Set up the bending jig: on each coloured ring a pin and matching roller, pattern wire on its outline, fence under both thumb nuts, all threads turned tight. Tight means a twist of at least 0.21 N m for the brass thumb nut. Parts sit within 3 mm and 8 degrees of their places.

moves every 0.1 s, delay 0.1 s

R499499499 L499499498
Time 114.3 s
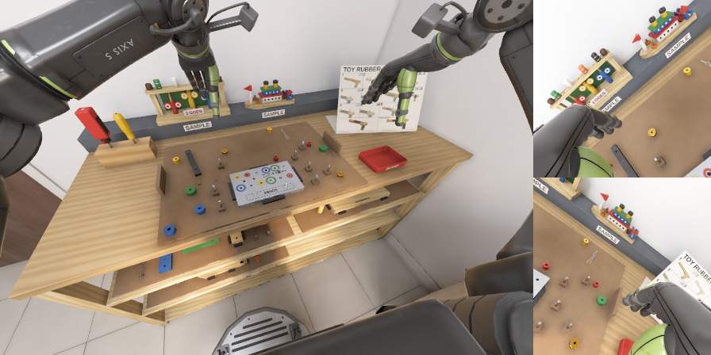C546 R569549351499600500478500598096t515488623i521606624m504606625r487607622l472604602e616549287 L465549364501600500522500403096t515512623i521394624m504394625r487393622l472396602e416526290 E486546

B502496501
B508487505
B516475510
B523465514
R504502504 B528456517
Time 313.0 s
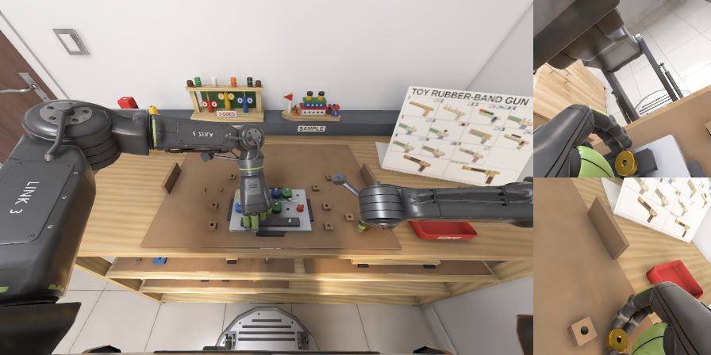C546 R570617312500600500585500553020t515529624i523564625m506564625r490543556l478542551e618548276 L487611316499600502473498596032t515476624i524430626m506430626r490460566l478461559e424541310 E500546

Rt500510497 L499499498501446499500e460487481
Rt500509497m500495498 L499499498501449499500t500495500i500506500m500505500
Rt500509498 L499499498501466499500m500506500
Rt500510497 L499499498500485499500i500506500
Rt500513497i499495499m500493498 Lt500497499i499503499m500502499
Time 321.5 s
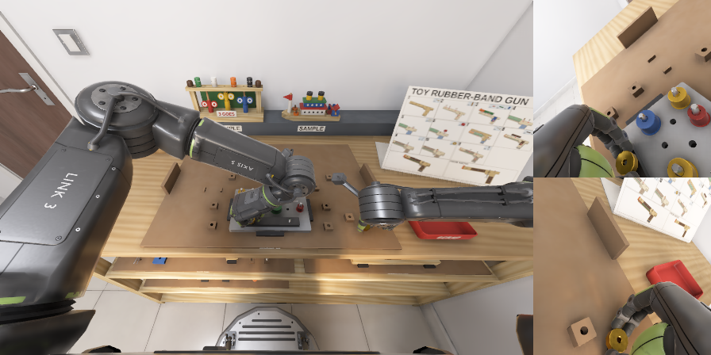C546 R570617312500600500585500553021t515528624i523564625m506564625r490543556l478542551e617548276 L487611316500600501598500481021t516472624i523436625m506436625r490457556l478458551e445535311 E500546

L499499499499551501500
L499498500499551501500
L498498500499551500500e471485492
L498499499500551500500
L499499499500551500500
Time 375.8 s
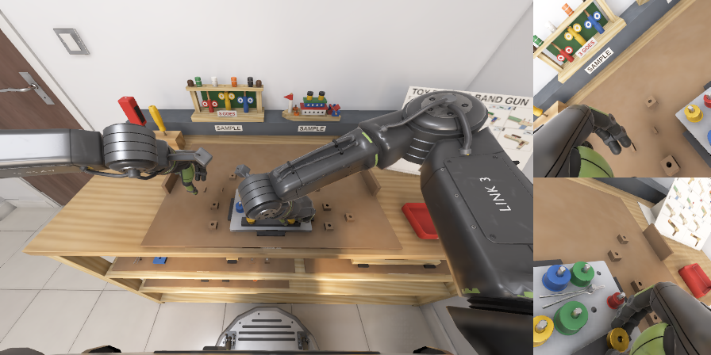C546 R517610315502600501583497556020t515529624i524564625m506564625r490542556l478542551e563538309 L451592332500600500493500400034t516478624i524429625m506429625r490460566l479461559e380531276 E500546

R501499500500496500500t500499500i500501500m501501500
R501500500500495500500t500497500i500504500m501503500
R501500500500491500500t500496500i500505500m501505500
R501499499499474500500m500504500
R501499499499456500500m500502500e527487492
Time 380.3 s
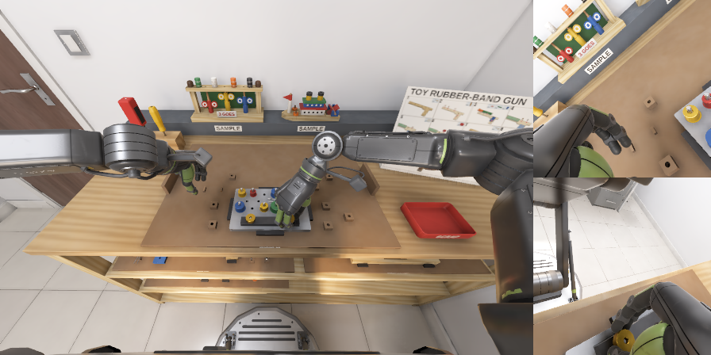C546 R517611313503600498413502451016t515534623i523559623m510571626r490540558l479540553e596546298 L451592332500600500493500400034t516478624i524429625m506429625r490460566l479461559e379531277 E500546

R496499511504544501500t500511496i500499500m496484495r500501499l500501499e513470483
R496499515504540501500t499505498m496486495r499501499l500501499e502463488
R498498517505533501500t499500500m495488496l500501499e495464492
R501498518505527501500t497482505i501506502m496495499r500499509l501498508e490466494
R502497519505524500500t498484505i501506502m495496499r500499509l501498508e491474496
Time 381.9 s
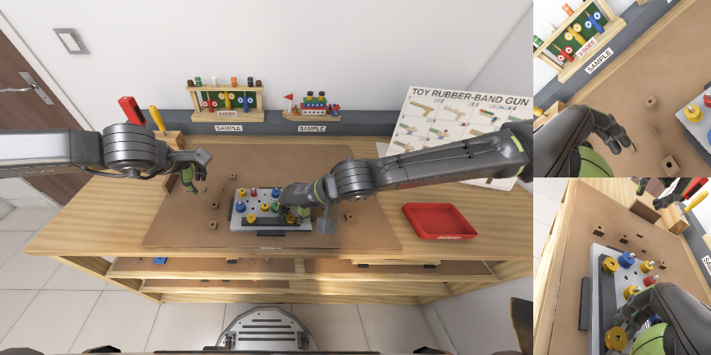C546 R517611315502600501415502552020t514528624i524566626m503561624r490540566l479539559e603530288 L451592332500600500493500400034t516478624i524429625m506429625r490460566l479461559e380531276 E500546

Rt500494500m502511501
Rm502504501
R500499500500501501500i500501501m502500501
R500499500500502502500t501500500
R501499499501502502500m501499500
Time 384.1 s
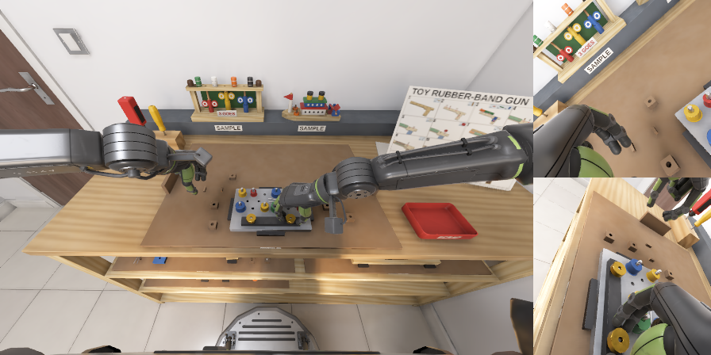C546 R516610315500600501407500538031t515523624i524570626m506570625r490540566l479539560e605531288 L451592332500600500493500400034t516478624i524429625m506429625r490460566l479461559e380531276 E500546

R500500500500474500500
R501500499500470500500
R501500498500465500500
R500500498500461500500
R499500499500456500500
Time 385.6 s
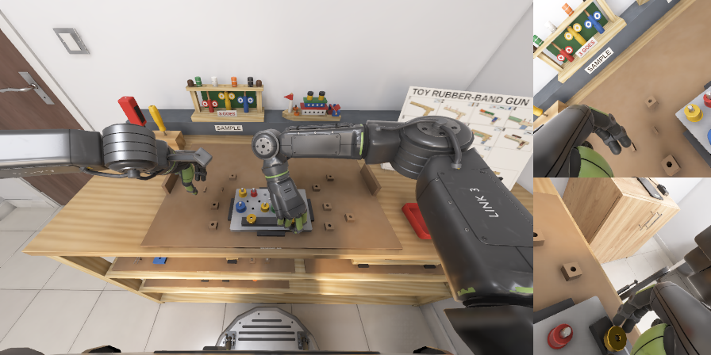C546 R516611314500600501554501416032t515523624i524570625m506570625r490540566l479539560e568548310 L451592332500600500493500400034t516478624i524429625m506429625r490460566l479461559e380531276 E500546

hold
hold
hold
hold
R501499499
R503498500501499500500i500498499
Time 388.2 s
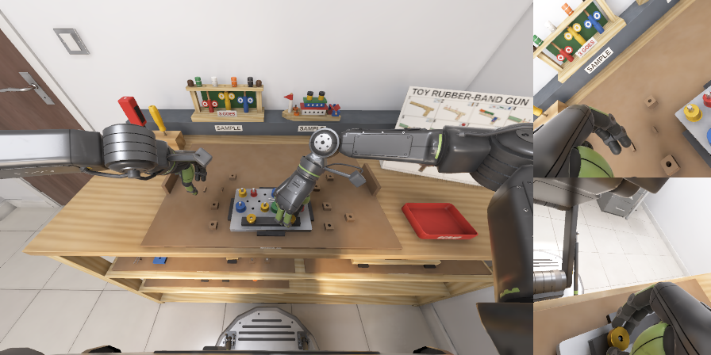C546 R517610315501600501418501443019t515531623i524565624m506565625r490542557l478541552e597544297 L451592332500600500493500400034t516478624i524429625m506429625r490460566l479461559e380531276 E500546

R502498501501544501500
R501498501501537501500e504468487
R501497501501527501500t503527488r500501499l500500499
R501497501501521501500e489464494
R501498501501518500500
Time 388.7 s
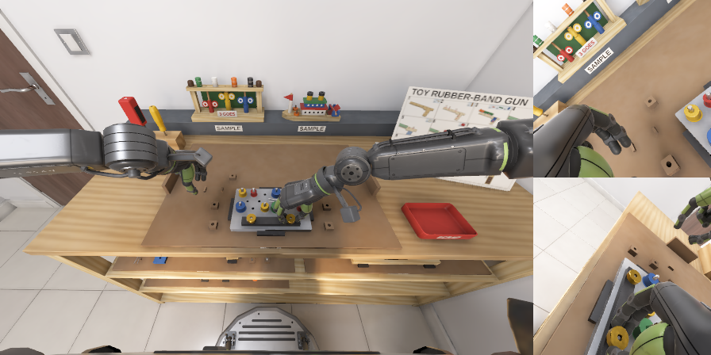C546 R517611315501600501401501514018t516532623i524566625m506565625r490542556l478542551e604531289 L451592332500600500493500400034t516478624i524429625m506429625r490460566l479461559e380531276 E500546

R501497501500517500500e484471497
R501497500500518500500e495488497
R501497501501515501500
R501497502501509501500
Rt505527489m500483493
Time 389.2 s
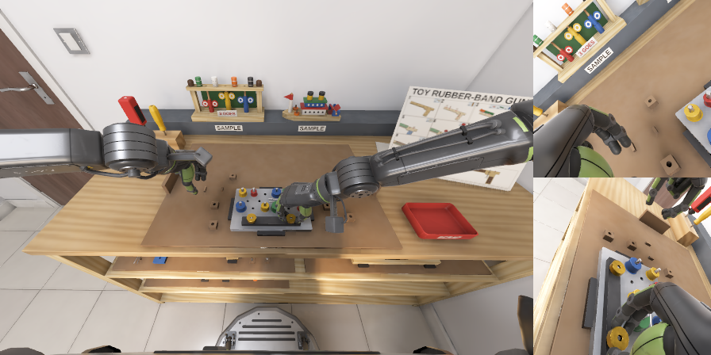C546 R517610315500600500410500544018t514531623i524565625m506565625r490543556l478542550e599521287 L451592332500600500493500400034t516478624i524429625m506429625r490460566l479461559e380531276 E500546

hold
hold
R501498500500514500500e511519501
R501497501500527500500
R502497502501521501500t506526490i497488496m498483493
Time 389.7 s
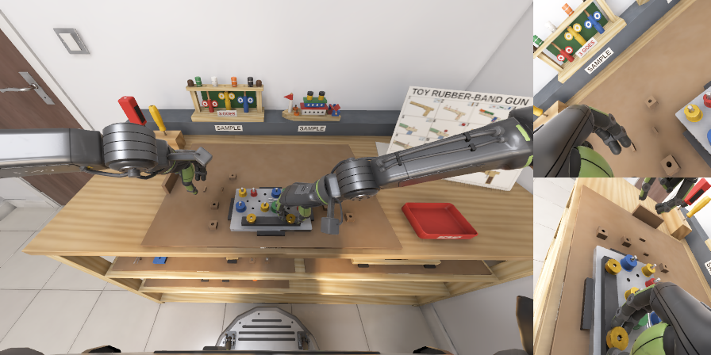C546 R517611315500600500415500553019t513531623i524564624m508565625r490543556l478542550e602525288 L451592332500600500493500400034t516478624i524429625m506429625r490460566l479461559e380531276 E500546

hold
R502497502501502499500t508525490
R502497502t508525491i497489496m499484493
hold
R502497502501503500500
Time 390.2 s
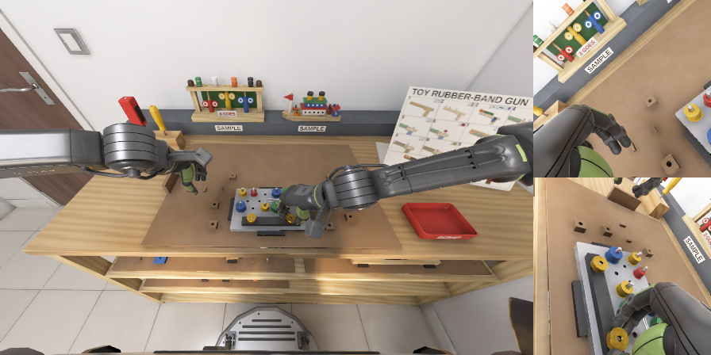C546 R517610315500600501426500568019t513531624i524564624m507565626r490543556l478542550e603530289 L451592332500600500493500400034t516478624i524429625m506429625r490460566l479461559e380531276 E500546

R502498501500515500500
R501497501500526501500t508526490m498485494
R499497499501519501500i498487496m499489496
hold
hold
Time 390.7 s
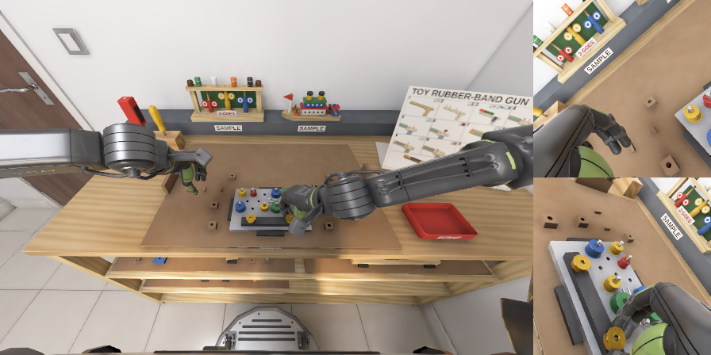C546 R517610315500600501446499584018t513530624i523565624m506561624r490543556l478542550e601534291 L451592332500600500493500400034t516478624i524429625m506429625r490460566l479461559e380531276 E500546

Rt510526490m499491496
Rt508519494i499491497m499493497
R500497499500498500500t503507498i500497499m500498499
R500498499500497500500t500499500i500501500m501501500
R499498499499496500500t500497500i499503500m501503500
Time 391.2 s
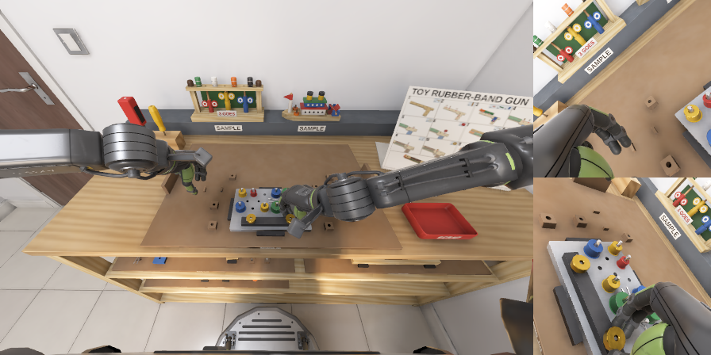C546 R517610315500600502445499584019t512530624i524566625m506562625r490543556l478542550e601534291 L451592332500600500493500400034t516478624i524429625m506429625r490460566l479461559e380531276 E500546

R500498499499493500500t500495500i499505500m500505500
R501499498500484499500t502494500i500507500m500508500r500498504l500499503e504492493
R501500498500475499500t503495500i501503500
R501500499500471500500t502498500i501499500r500498507l501498506e506492492
R501499500500472500500m500501500r500499505l501499503e502492495
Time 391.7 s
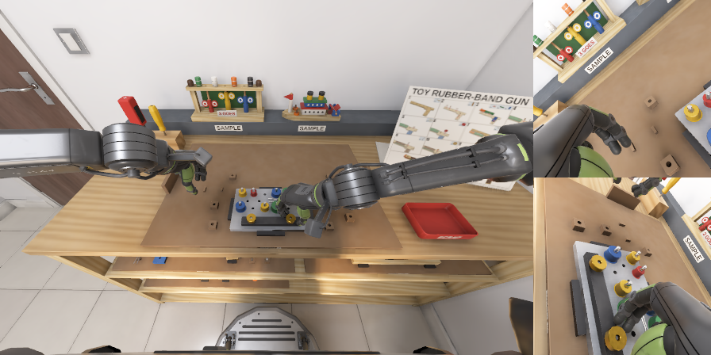C546 R517610315501600501423500564034t514522624i523572625m507570625r490541559l478541553e603530288 L451592332500600500493500400034t516478624i524429625m506429625r490460566l479461559e380531276 E500546

R501498500501482500500r500500503
R500499500r500500502l500500502
Rt501501500i500500501r500500502
hold
Rr500500502l500500502
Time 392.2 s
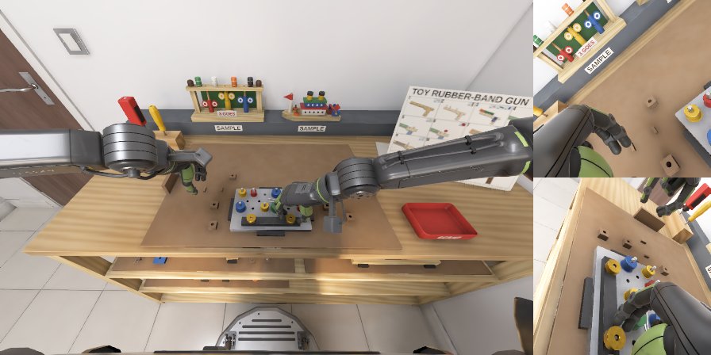C546 R517610315500600501411500546032t515523624i524570625m507571625r490540565l478539558e604528287 L451592332500600500493500400034t516478624i524429625m506429625r490460566l479461559e380531276 E500546

R499500497500499500500
R497500496500498500500t500505500i500494500m499495500l501500502e501506502
R498500497500497500500t500510500m499489500e501508502
R500500499500497500500i500494499m500490500e504506500
Rt500498500i500494500m500498500
Rt500510497i499494498m500496497r500500499l500500499
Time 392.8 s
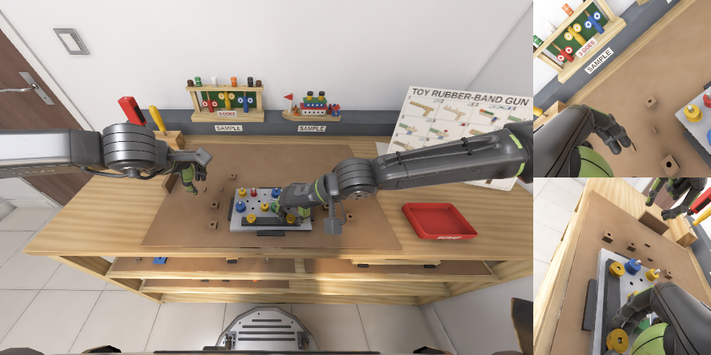C546 R516610314500600501409500542022t515528625i524565626m506565626r490541566l479539560e604530287 L451592332500600500493500400034t516478624i524429625m506429625r490460566l479461559e380531276 E500546

Rt502523491i498489496m499490494r500500497l500500497
Rt503533487i497485494m499485493
Rt502524491i498489496m500489495r500500497
Rt501521493i498490497m500491497r500500497l501501498
Rl501501498
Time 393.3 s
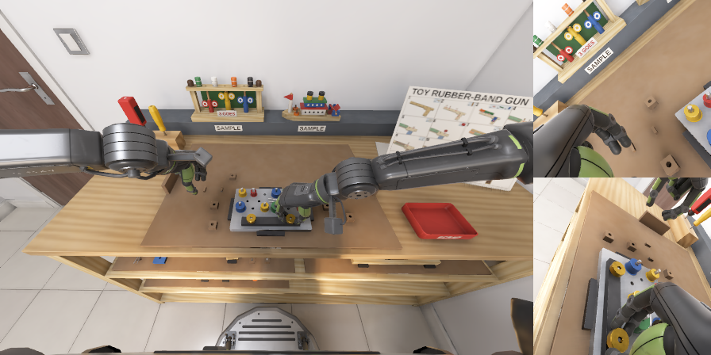C546 R516611314500600501409500542019t516530624i524563625m506564624r490540563l479539557e604531287 L451592332500600500493500400034t516478624i524429625m506429625r490460566l479461559e380531276 E500546

R500499499500502500500r500500497l501501498
R500499498500513500500m500490496r500500497l500500498e505516501
R499499498500526500500e510532503
R500499499500527501500t503522492i499489496m500489495r500501497l500500498e506532504
R500498500500515501500t506525491i498488496m499487495l500501498
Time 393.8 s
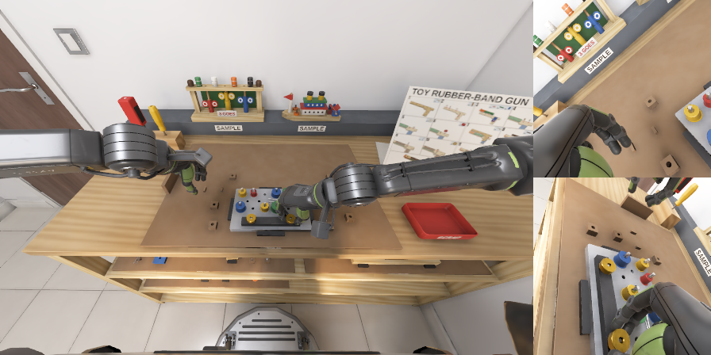C546 R516611314501600501422500563019t511530623i523562625m506565625r490540559l479540554e606537288 L451592332500600500493500400034t516478624i524429625m506429625r490460566l479461559e380531276 E500546

Rt508528489i498487495m499484493
Rt510530488i497487495r499501499l500501498
hold
R501499500500506500500r500501499
R500498500500520500500
R500498500500525501500t511530488r500501499
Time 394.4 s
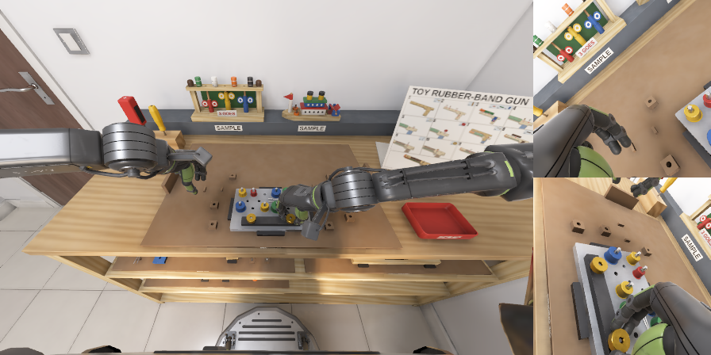C546 R516610314500600501430500571018t510530623i524562625m506565625r490542556l478542551e607542289 L451591332500600500493500400034t516478624i524429625m506429625r490460566l479461559e380531276 E500546

R501498500501516501500
R501498500t515530487
hold
hold
R501498500500508500500t516531487m499483492
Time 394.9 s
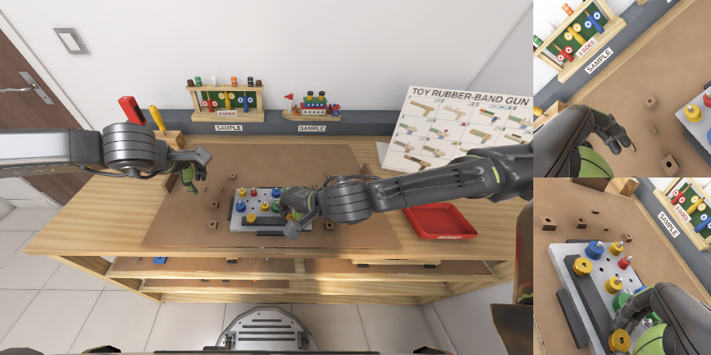C546 R516610314500600501448499585018t509530623i524561624m506565625r490543556l478542551e604544292 L451592332500600500493500400034t516478624i524429625m506429625r490460566l479461559e380531276 E500546

R501498500499515500500
R501498500500512500500
Rt517531486i497487495
hold
Rt505527488
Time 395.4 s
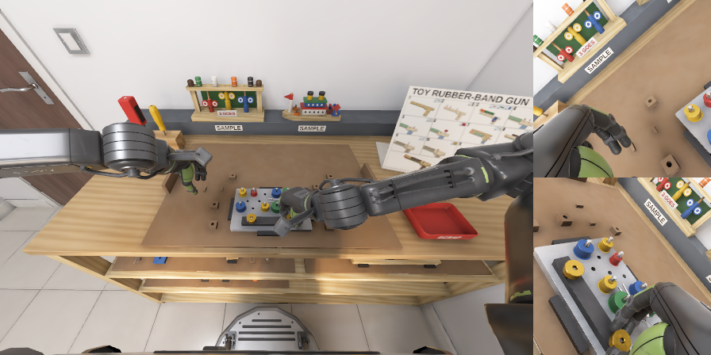C546 R516610314499600501460498592016t520532623i524560624m506566625r490543556l478542551e601545295 L451592332500600500493500400034t516478624i524429625m506429625r490460566l479461559e380531276 E500546

R504499499499501499500t491515494i498487496m500483494
R506499498499503499500t491507498
R508500499500506499500t491507498
R508501499500504499500t490505499i498488496m500486494
R508501499499500499500t490501501i499491497m500489495
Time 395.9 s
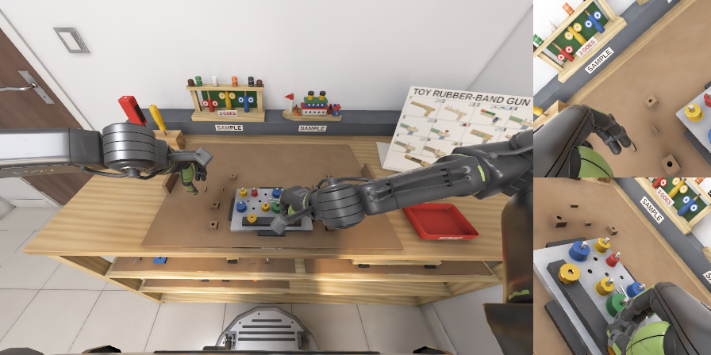C546 R516610315499600502465498594000t528551617i523557624m506561625r490543556l478542551e601545295 L451592331500600500493500400034t516478624i524429625m506429625r490460566l479461559e381531276 E500546

R508501499499499499500t489496503i499494498m499491497
Rt488492504i500496499m499493498
Rt487489505i499497499m499495498
R508502498t487487505i500498499m500496498
Rt487486505m500497498r500500502l500500502
Rt487485506i500499500r500499503l501499503
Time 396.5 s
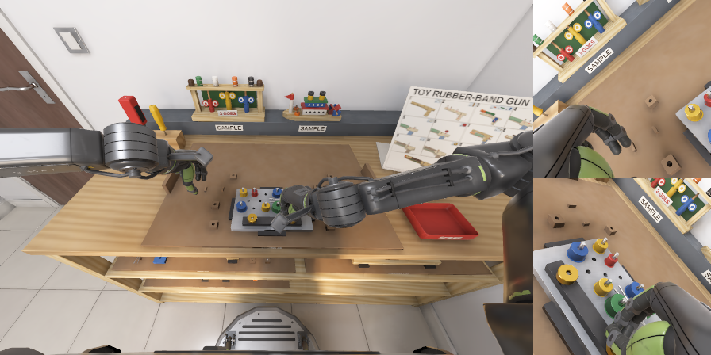C546 R516610315499600502464498593000t529550618i524558625m506561626r490543556l478542551e601545295 L452592332500600500493500400034t516478624i524429625m506429625r490460566l479461559e381530276 E500546

Rt486484506m500498499r500499504l501499503
R508502497499503499500t486485506m500497499r500499503l501499503
R507503497499518499500r500499502e485498511
R507503497499531499500t486485506m500497499r500499502l500499502e470500520
R507503497499523499500m500497499e477502514
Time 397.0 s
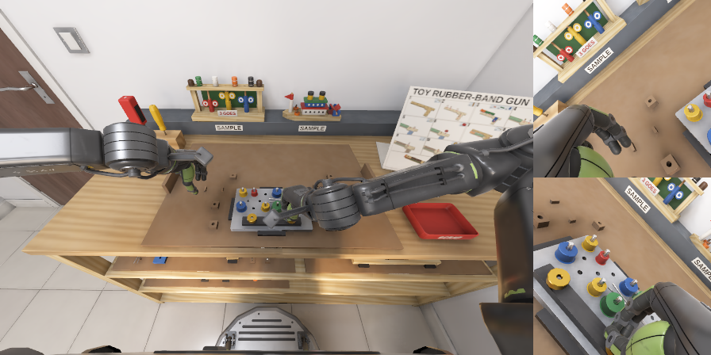C546 R516609316499600502482498598000t529548619i524558626m507562626r490541561l479540555e598544297 L452591332500600500493500400034t516478624i524429625m506429625r490460566l479461559e381530276 E500546

R506504497499509499500t486486505i500499500r500500502l500499502
hold
Rm499498499r500500502
R507505496498502498500
R506506495498514498500l501500501
